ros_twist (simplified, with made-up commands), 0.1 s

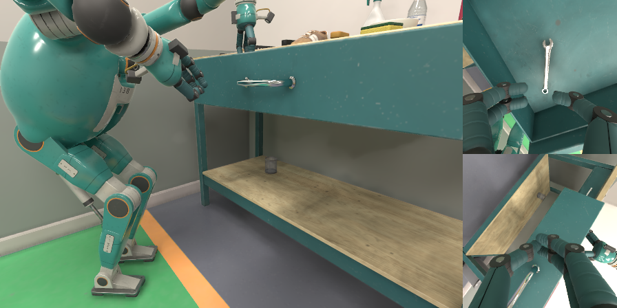R 445 -379 578, 41 80 -44, -25 56 79, 0, tips 0 -6 144, 12 2 146, -12 2 146. L 564 -148 638, 2 1 -100, 17 -98 -1, 34, tips 0 26 129, 12 -25 131, -12 -25 130. Camera 525 -943 599, -2 95 -30, 100 1 -3

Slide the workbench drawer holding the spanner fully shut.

right_twist: {linear: {x: 0.000, y: 0.000, z: 0.000}, angular: {x: 0.00, y: 0.00, z: 0.00}}
right_gripper: {position: 0.000}
right_thumb: {thumb_x: 0.000, thumb_y: 0.000, thumb_z: 0.000}
right_index: {index_x: 0.000, index_y: 0.000, index_z: 0.000}
right_middle: {middle_x: 0.000, middle_y: 0.000, middle_z: 0.000}
left_twist: {linear: {x: -0.090, y: 0.096, z: 0.173}, angular: {x: 0.25, y: -0.13, z: -0.04}}
left_gripper: {position: 0.034}
left_thumb: {thumb_x: 0.000, thumb_y: 0.000, thumb_z: 0.000}
left_index: {index_x: 0.000, index_y: 0.000, index_z: 0.000}
left_middle: {middle_x: 0.000, middle_y: 0.000, middle_z: 0.000}
